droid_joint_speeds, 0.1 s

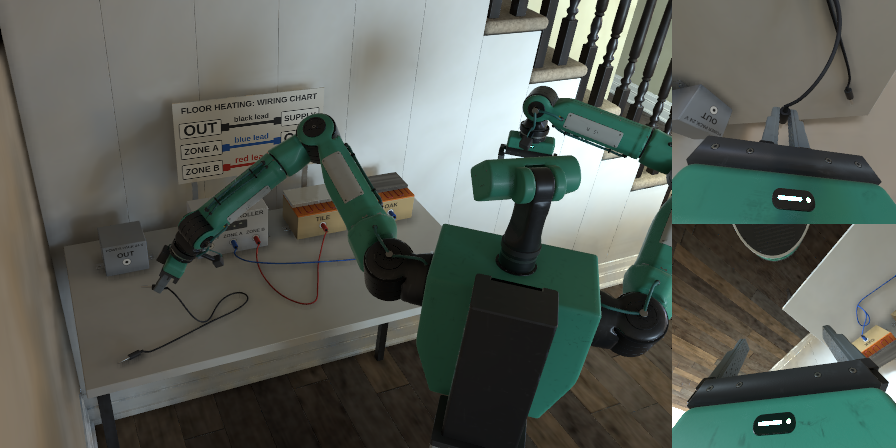R joints 120 17 -89 93 -60 98 -102, 502 6 393, 0 0 -100, 0 100 0, 110. L joints 116 36 101 108 -76 -37 -54, 101 833 114, -12 49 -87, -97 -24 1, 14. Torso joints 608. Base. Camera -1062 94 1226, 80 20 -56, 28 -96 6

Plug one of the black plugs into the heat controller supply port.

[0.00, 0.00, 0.00, 0.00, 0.00, 0.00, 0.00, 0.00, -0.03, -0.27, 0.12, 0.11, 0.25, -0.35, -0.84, 1.00, 0.000, 0.000, 0.000, 0.00]
